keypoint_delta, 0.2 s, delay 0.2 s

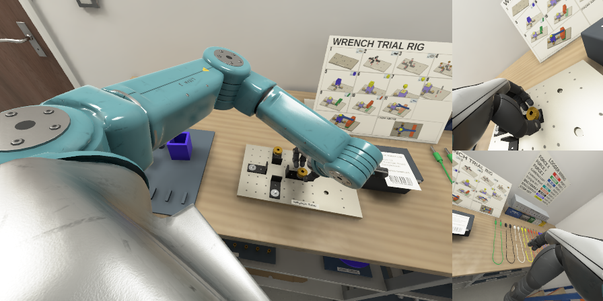R 548 174 21, 0 100 1, 77 -1 64, 96, tips 15 -12 123, 21 106 124, 4 106 125. L 214 473 327, 0 100 5, 16 5 -99, 31, tips 16 -24 124, 24 -70 125, 6 -70 125. Base. Head 50 50. Camera 518, 0 76 65, 100 0 0

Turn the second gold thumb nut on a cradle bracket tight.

R500500500t500500500m500500500 L501502500503500496491500502t500500500i500501500m500501500 B500500500 E499500
